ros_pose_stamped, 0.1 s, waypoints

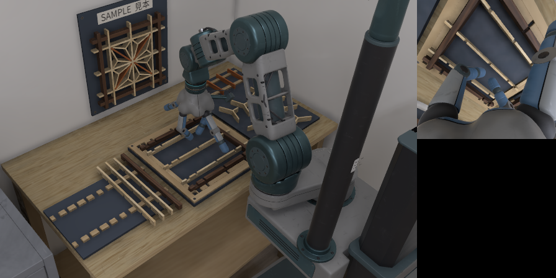R 453 134 881, 0 -1 -100, -10 99 -1, 14, tips 0 -16 157, 129 0 133, 0 17 158, -129 0 133. Base. Camera -408 785 1759, 59 -49 -64, -60 -80 5
pose: {position: {x: 0.4532, y: 0.1340, z: 0.8809}, orientation: {x: -0.050, y: 0.999, z: -0.007, w: 0.001}}
gripper: {position: 0.0143}
thumb: {thumb_x: 0.0000, thumb_y: -0.0159, thumb_z: 0.1574}
index: {index_x: 0.1289, index_y: 0.0000, index_z: 0.1332}
middle: {middle_x: 0.0000, middle_y: 0.0175, middle_z: 0.1576}
ring: {ring_x: -0.1289, ring_y: 0.0000, ring_z: 0.1332}
base: {forward: 0.0000, left: 0.0000, turn_left: 0.000}

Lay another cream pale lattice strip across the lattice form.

pose: {position: {x: 0.4430, y: 0.2086, z: 0.8810}, orientation: {x: -0.052, y: 0.999, z: 0.003, w: 0.001}}
gripper: {position: 0.0153}
thumb: {thumb_x: 0.0000, thumb_y: -0.0162, thumb_z: 0.1574}
index: {index_x: 0.1284, index_y: 0.0000, index_z: 0.1337}
middle: {middle_x: 0.0000, middle_y: 0.0170, middle_z: 0.1580}
ring: {ring_x: -0.1284, ring_y: 0.0000, ring_z: 0.1337}
